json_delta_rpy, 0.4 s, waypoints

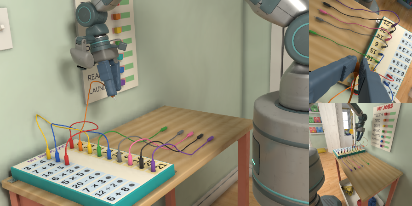R 606 -112 209, -23 12 -97, 24 97 6, 10. Base. Camera 187 1064 535, 23 -93 -29, -97 -22 -5

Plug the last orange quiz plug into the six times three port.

{"arm": {"position": {"x": 22.5, "y": 84.6, "z": -7.4}, "rotation": {"roll": -3.7, "pitch": -12.8, "yaw": -22.0}, "grip": 0.00}, "base": {"forward": 0.2, "left": -0.1, "turn_left": 0.0}}
